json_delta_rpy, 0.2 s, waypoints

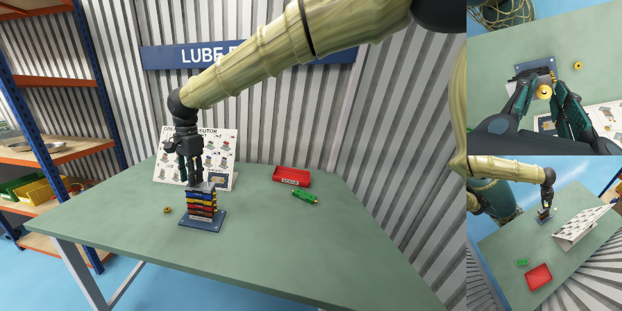R 599 124 174, -1 0 -100, 69 72 -1, 34. Base. Camera 143 -2 435, 93 -2 -38, -3 -100 0

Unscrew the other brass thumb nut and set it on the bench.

{"arm": {"position": {"x": 0.6, "y": -0.3, "z": 0.2}, "rotation": {"roll": -0.2, "pitch": -0.1, "yaw": -29.3}}}
